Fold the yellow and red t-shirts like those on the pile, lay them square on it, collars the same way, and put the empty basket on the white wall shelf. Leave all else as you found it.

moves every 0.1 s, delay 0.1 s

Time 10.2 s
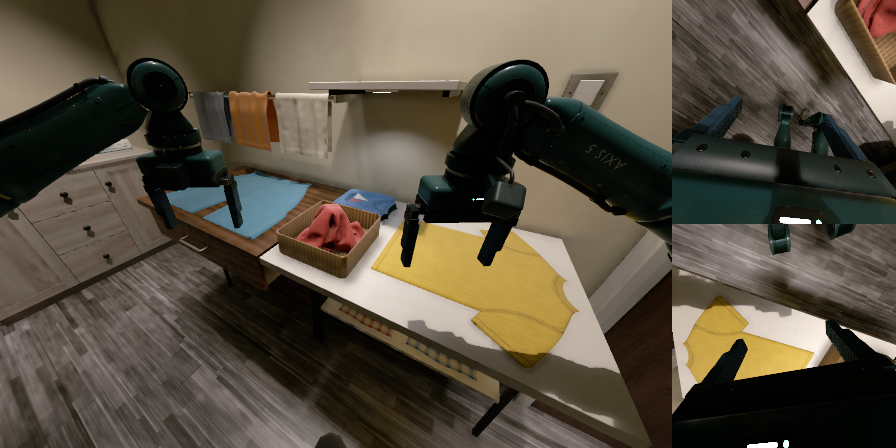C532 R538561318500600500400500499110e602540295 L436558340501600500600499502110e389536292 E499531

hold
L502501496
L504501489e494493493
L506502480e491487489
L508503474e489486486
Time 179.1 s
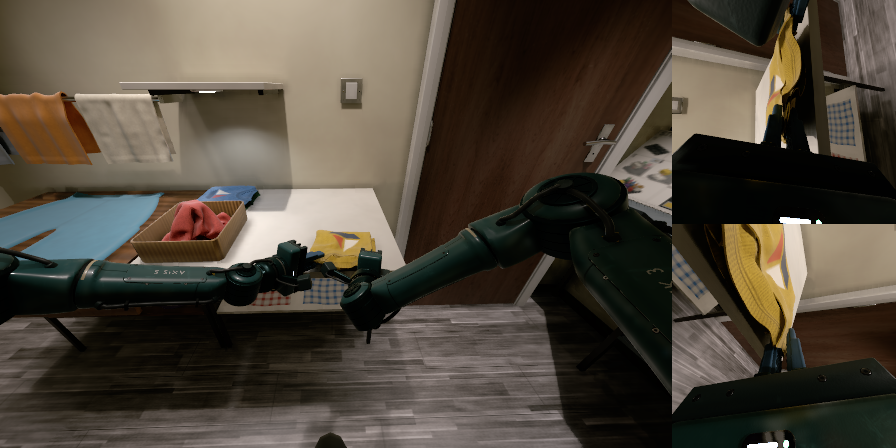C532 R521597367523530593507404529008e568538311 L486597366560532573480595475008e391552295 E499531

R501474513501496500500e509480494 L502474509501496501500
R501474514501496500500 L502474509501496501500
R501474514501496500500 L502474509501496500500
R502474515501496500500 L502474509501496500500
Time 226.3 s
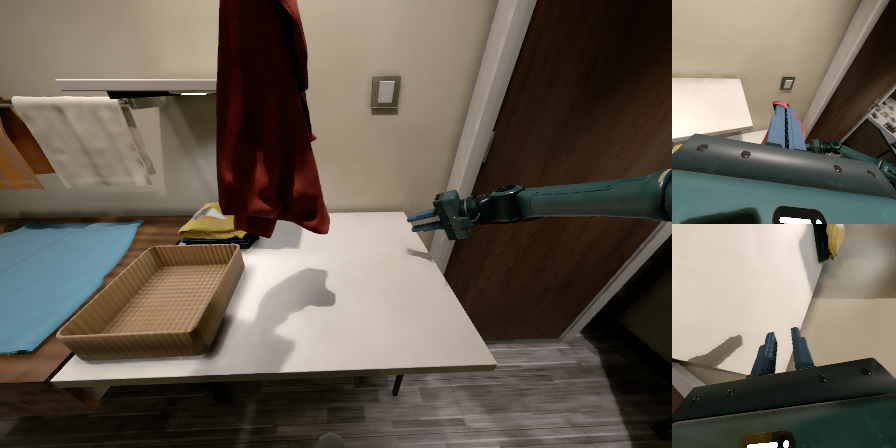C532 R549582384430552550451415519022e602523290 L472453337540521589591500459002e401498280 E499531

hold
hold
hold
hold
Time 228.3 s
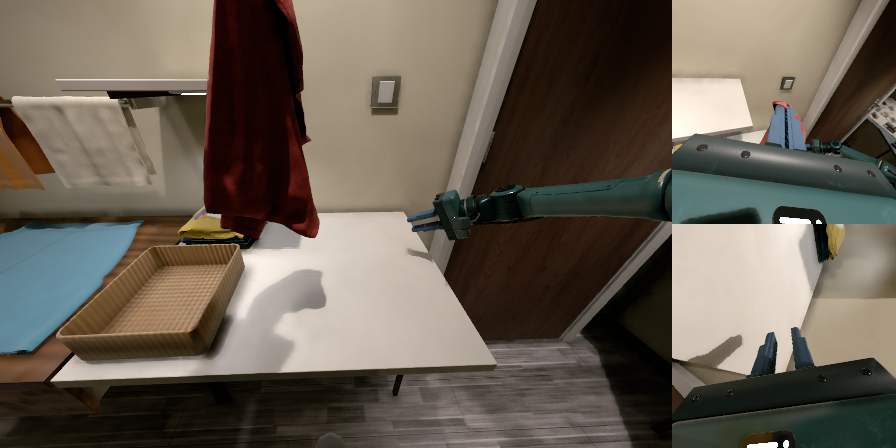C532 R549582384430552550451415519022e602523290 L472453337540521589591500459002e401498280 E499531

hold
hold
hold
hold
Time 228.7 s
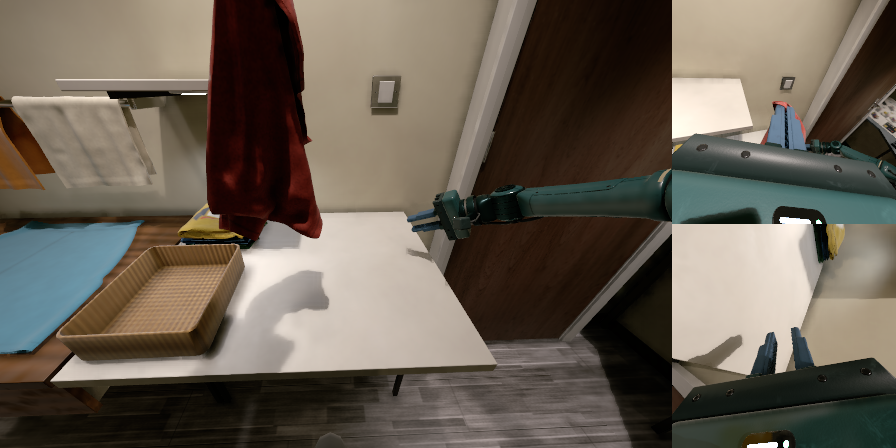C532 R549582384430552550451415519022e602523290 L472453337540521589591500459002e401498280 E499531

hold
hold
hold
hold
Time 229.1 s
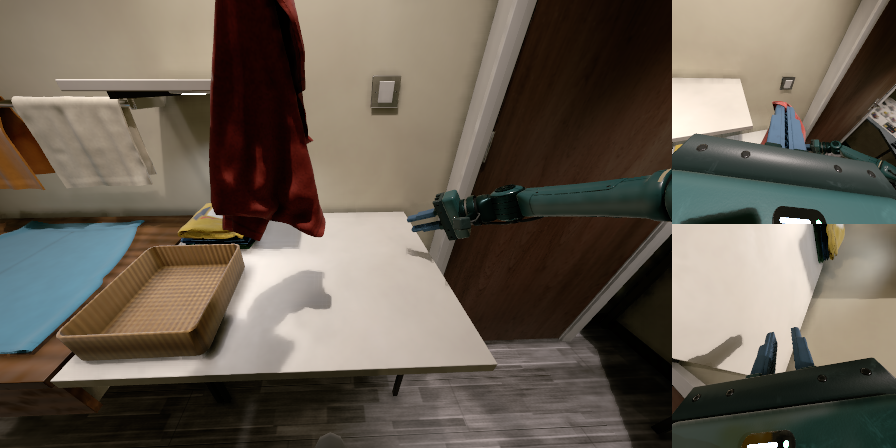C532 R549582384430552550451415519022e602523290 L472453337540521589591500459002e401498280 E499531

hold
hold
hold
hold
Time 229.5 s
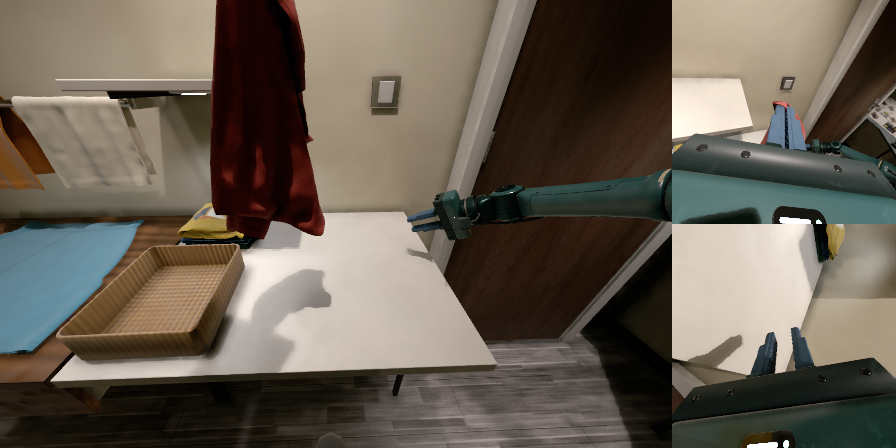C532 R549582384430552550451415519022e602523290 L472453337540521589591500459002e401498280 E499531

hold
hold
hold
hold
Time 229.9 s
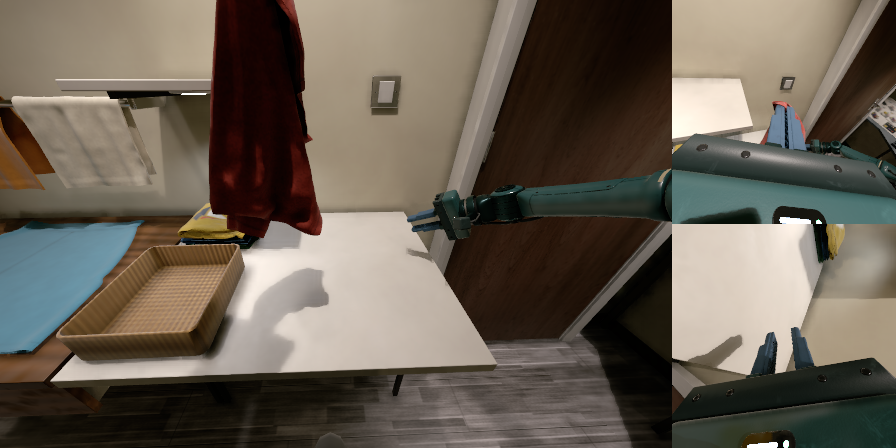C532 R549582384430552550451415519022e602523290 L472453337540521589591500459002e401498280 E499531

R498500500500500501500
R495498499501501504500
R491496498502502507500
R487493497504503510500e511511495
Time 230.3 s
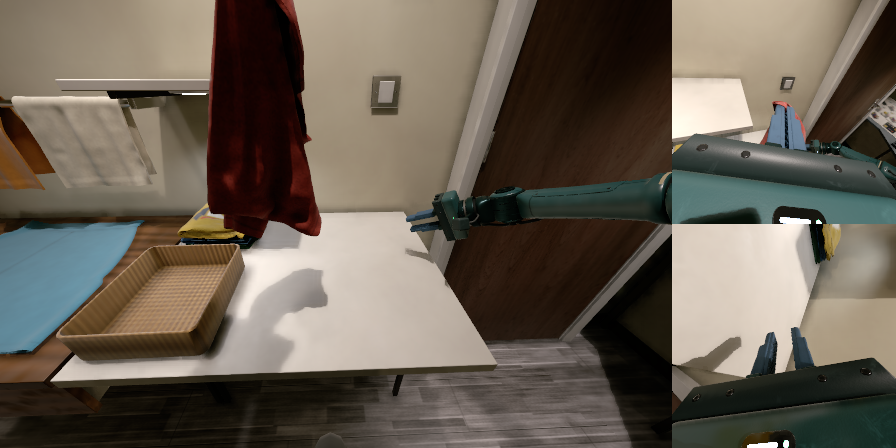C532 R547582384429549551454413519022e603523290 L472453337540521589591500459002e401498279 E499531

R485490496505505513500e514515493
R486487494505507516500e517518490
R489483493504508516500
R493479491503510516500
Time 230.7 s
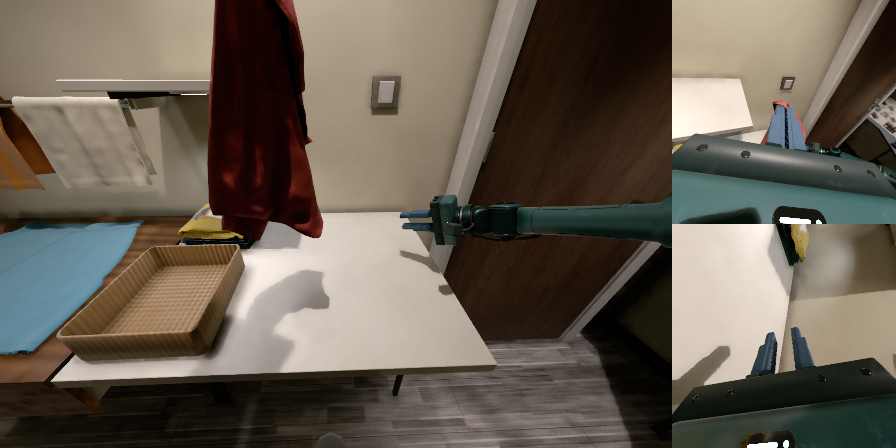C532 R542578382425531559474405516022e608529287 L472453337540521589591500459002e401498280 E499531

R499478488502512515500e524526477
R505477483500512513500e524523472
R508478478499510510500e522521470
R509479472497508507500e522520465
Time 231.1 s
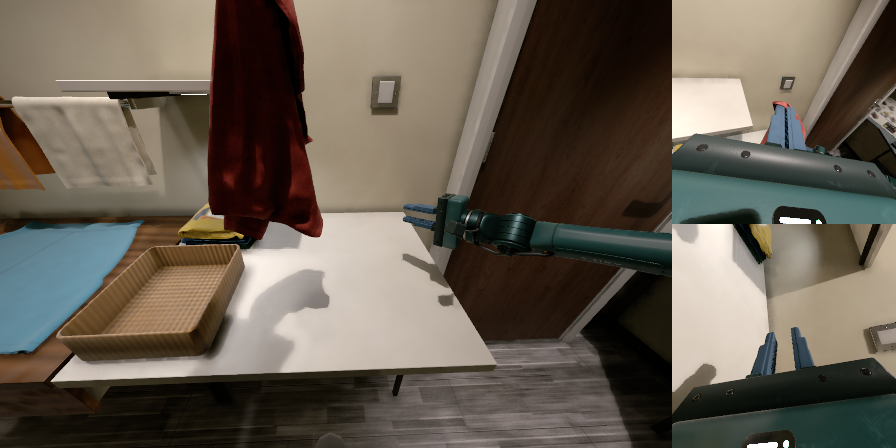C532 R542569376432515571496402517022e618539278 L472453337540521589591500459002e401498280 E499531

R509481465496506503500e520518463
R507482459496503500500e518514461
R504484452496498497500e516508459
R499488447496495494500e513504459
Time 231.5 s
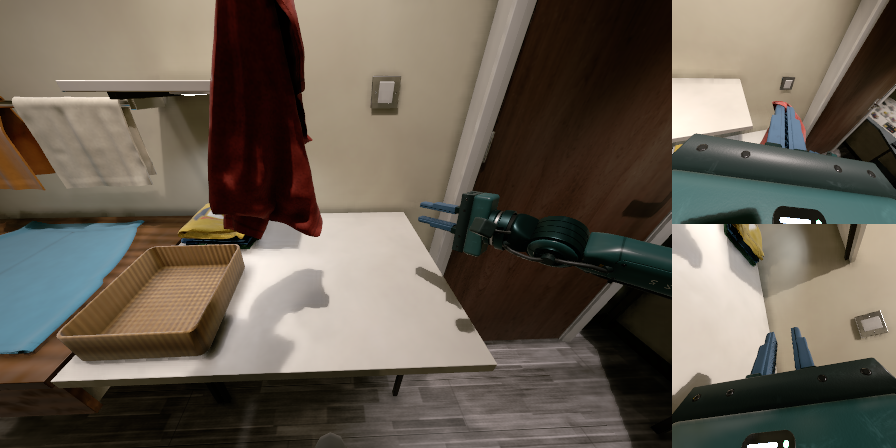C532 R545561360436517575501403523022e626547262 L472453337540521589591500459002e401498280 E499531

R495490443497492492500e509501461
R492493443498490491500
R490497444498488490500
R488500447499487489500e502495471 Le499500500
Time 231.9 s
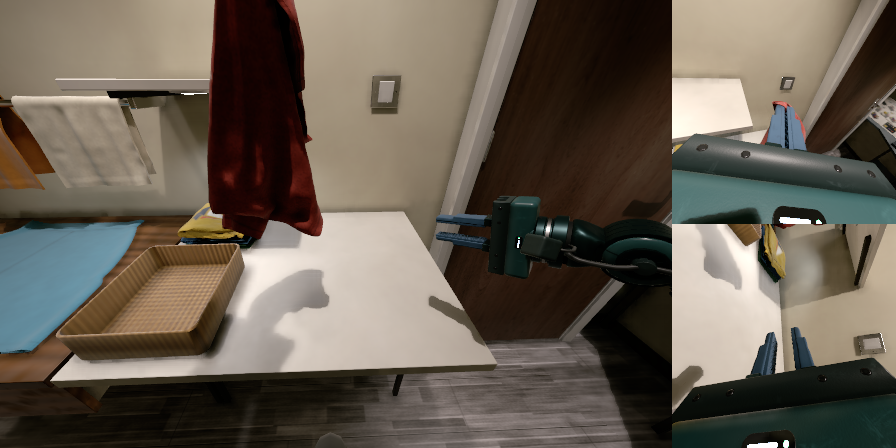C532 R543557336431529566486405527022e630547245 L472453337540521589591500459002e401498280 E499531

R489502453499488490500
R489504457499489491500
R492502466500491493500
R495501479500494495500
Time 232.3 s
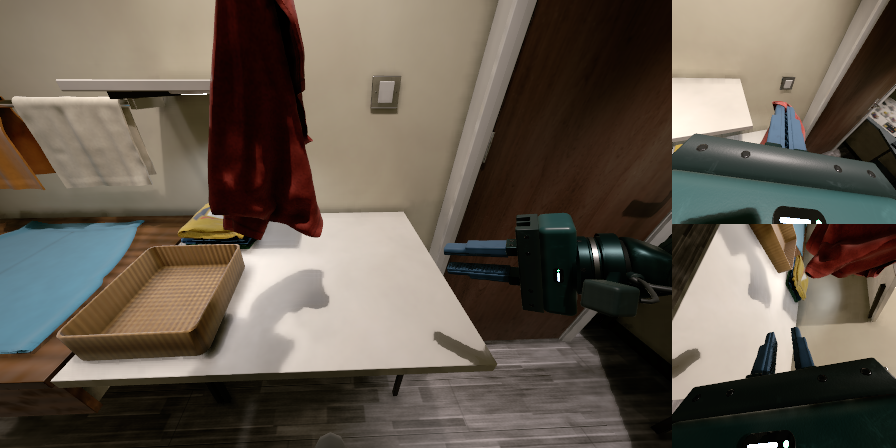C532 R539559316426540554469408525022e631545233 L472453337540521589591500459002e401498280 E499531

R497501490
hold
R500500500499499500500
hold
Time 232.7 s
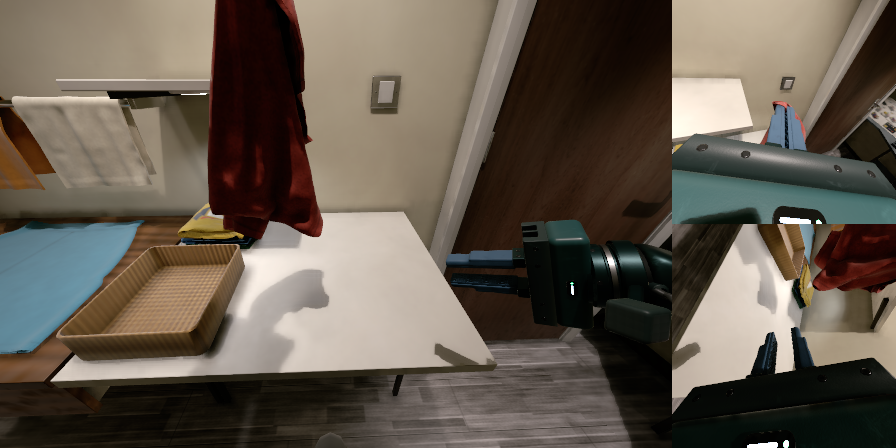C532 R538559312425542551465409524022e631545230 L472453337540521589591500459002e401498280 E499531

hold
R500500502499501501504 L501500500500502500500
R501500504496501502500 L502500500500504500500
R501500506494501503500 L502500501500505500500
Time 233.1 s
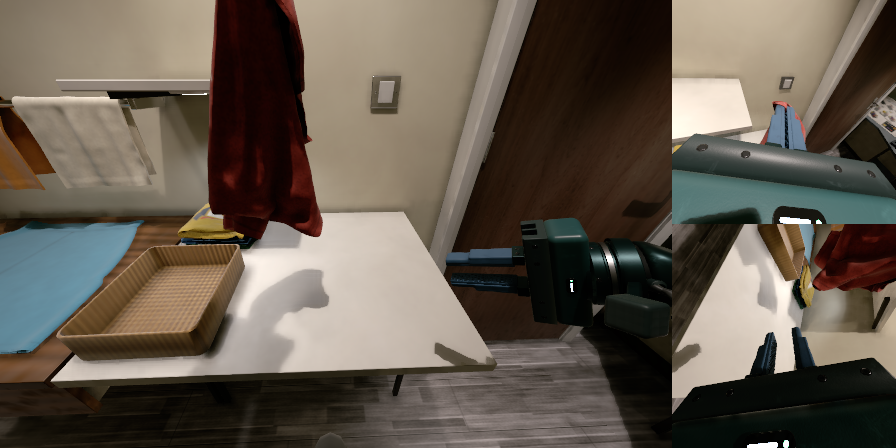C532 R538559313425543550466410525026e631545231 L472453337542521589590500457002e401498280 E499531

R501500508493501504503 L503499500500506499500
R501500508492502505500 L504499500500507499500
R502501508492502505500 L504500500500508500500
R501500507492502504500 L504500500500508500500
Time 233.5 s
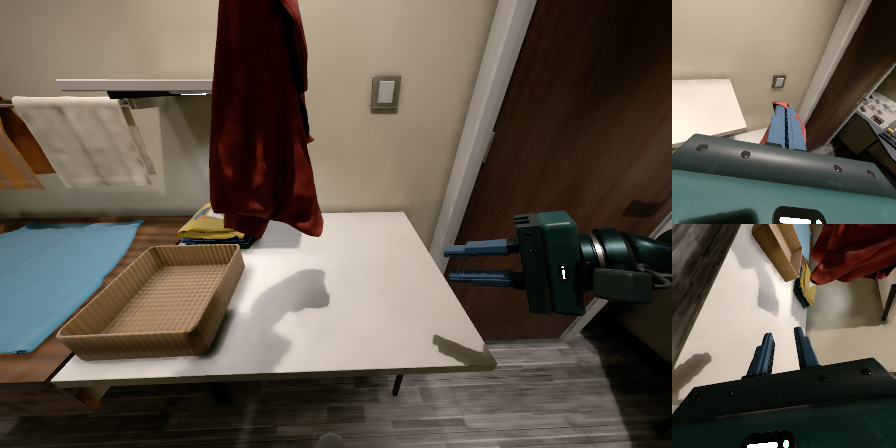C532 R539559316423543547472411536029e631546234 L474453338549521584586500449002e400500281 E499531

R501500508492502504505 L504500500500507500500
R501500508492501504500 L503501500500507500500
R502500508492501504500 L504500500500507500500
R501500507492502505500 L503500500500507500500
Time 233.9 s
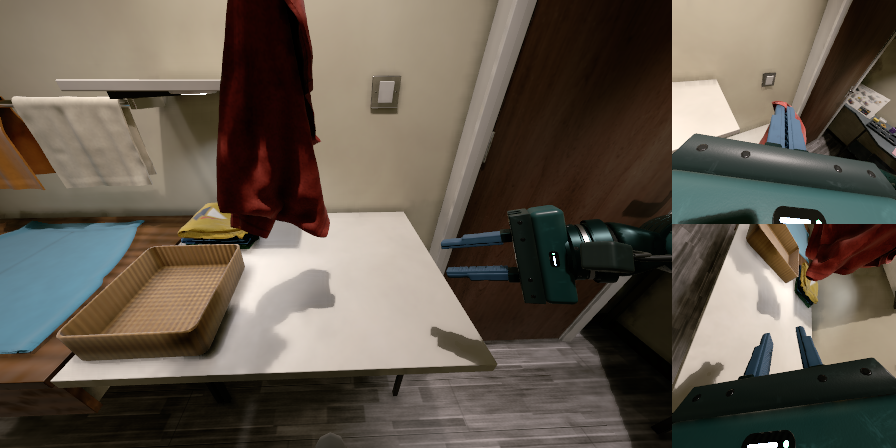C532 R539559319421544543478414547034e631546238 L475453337558521579580500441002e400502283 E499531

R500500507492502505505 L504500500500508500500
R501500507493502504500 L503500500500508500500
R501500507493502504503 L503500501500507500500
R500500507492502504500 L503500500500507500500
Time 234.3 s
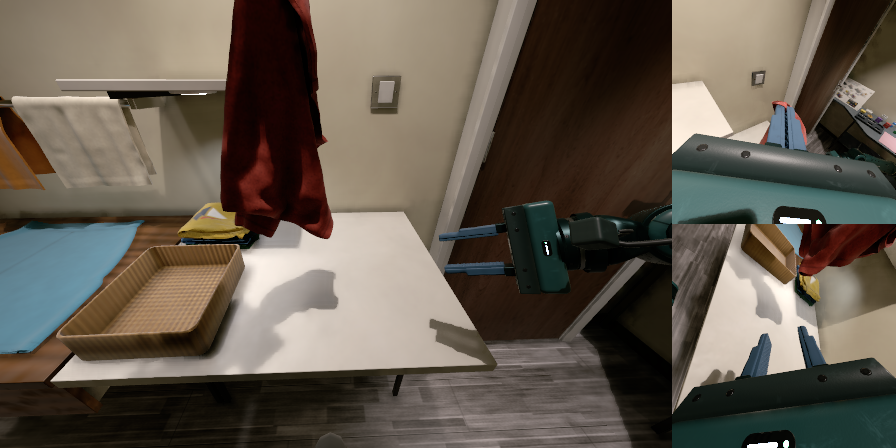C532 R539559322419543541485419556042e631547242 L477453338566521572573500432002e400504285 E499531

R499500507492501504500 L503500500500507500500
R500500507492501504500 L503500500500507500500
R500501507492502505505 L503500500500507500500
R500500507492502505500 L503500500500508500500
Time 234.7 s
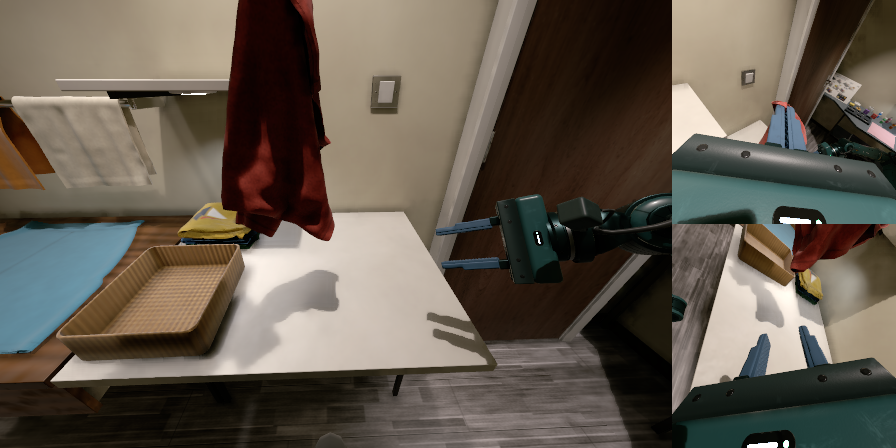C532 R539559325418542537491425566046e630548245 L478453338573521565566500425002e401506287 E499531

R499500506492502504503 L504500500500508500500
R498500506492502504500 L503500500500507499500
R498500506492502504500 L503500499500507500500
R498500506493501504500 L502500500500507500500
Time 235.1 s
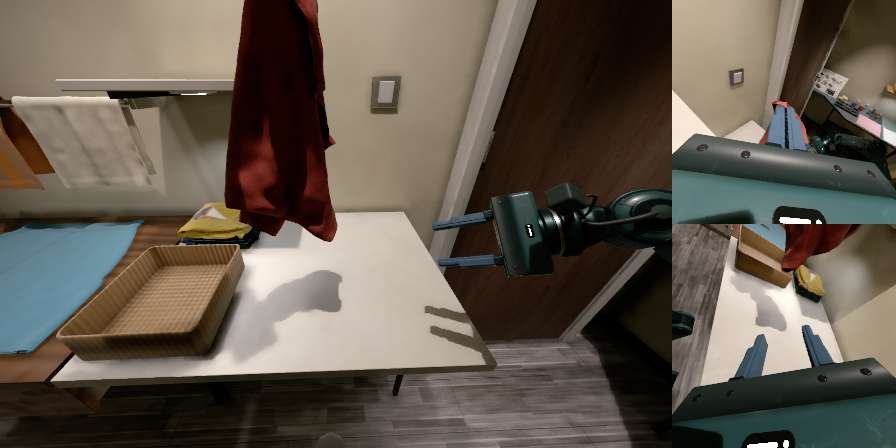C532 R539559328416541535498433575050e630548249 L479453338580521557558500418002e403507289 E499531

R498500506493501504504 L503500501500507500500
R498500506492502505500 L503500500500507500500
R498500506492502505500 L503500499500507500500
R498501506492502504500 L502500500500506500500
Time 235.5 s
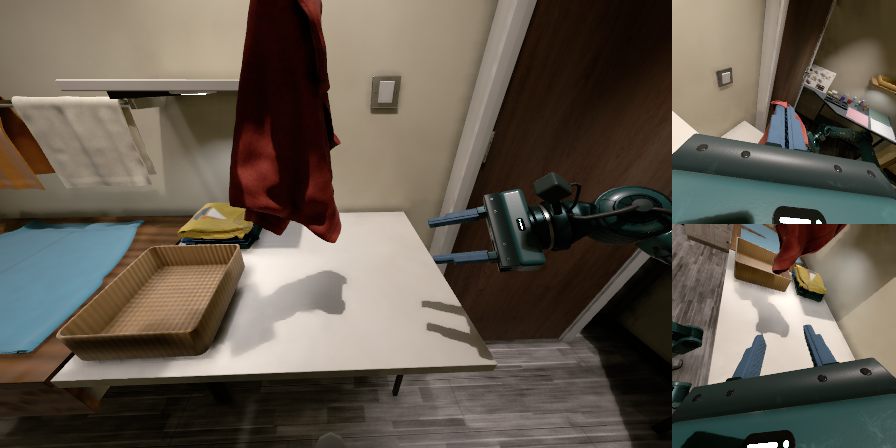C532 R538559330414539532504442582054e629549252 L480453337585521548549500413002e405508291 E499531

R498501506492501504503 L502500501500506500500
R498501506492501504500 L502500500500507500500
R498501506492502504500 L503500500500507500500
R497501506492502505500 L503500500500506500500
